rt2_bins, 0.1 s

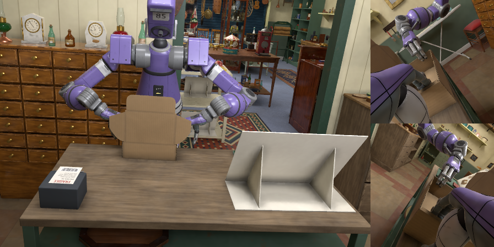R 371 -147 61, 1 22 -97, 6 97 22, 45, tips 15 17 124, 23 77 126, 6 77 126, -10 40 66. L 376 131 57, 0 -21 -98, -2 98 -21, 77, tips 15 -2 125, 23 -93 125, 6 -94 125, -10 -40 66. Base. Camera 1776 22 630, -94 7 -33, 5 100 7

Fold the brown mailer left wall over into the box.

0 128 128 128 128 128 128 175 128 128 128 128 128 128 128 128 128 128 128 128 128 128 128 128 128 128 90 128 128 128 128 128 128 128 128 128 128 128 128 128 128 128
